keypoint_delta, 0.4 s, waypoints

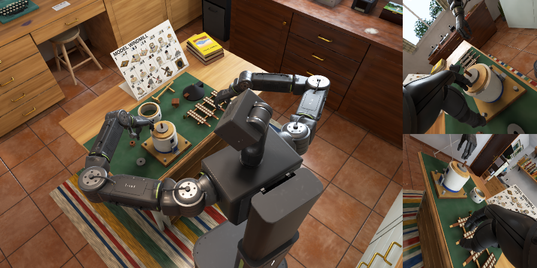R 67 1064 965, 0 100 0, -99 0 16, 23, tips 12 21 105, 20 57 106, 5 58 106, -8 34 55, -18 33 49. L -289 1037 799, -4 100 2, -69 -2 -72, 63, tips 13 0 105, 20 -76 106, 5 -76 105, -8 -33 56, -18 -33 50. Base. Camera 1226, -3 80 60, 100 3 0

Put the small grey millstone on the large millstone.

R500500500496500501504500500t500500500i500500500l500500500 L458592464512501506495500490t500496500i499500500m500501500r500499500l500499500 B500500500
